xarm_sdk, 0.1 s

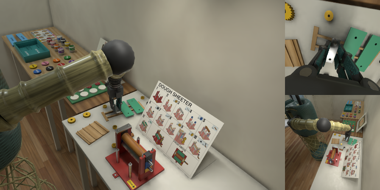R 680 152 59, -1 0 -100, 100 7 -1, 23. Base. Camera 342 -882 913, 36 73 -58, 91 -42 3
arm.set_servo_cartesian([680.3, 152.1, 59.0, -179.5, -0.2, 93.9])
arm.set_gripper_position(178)
base.move(0.0, 0.0, 0.0)

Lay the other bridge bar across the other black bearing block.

arm.set_servo_cartesian([679.5, 125.5, 104.7, -179.5, -0.2, 92.9])
arm.set_gripper_position(78)
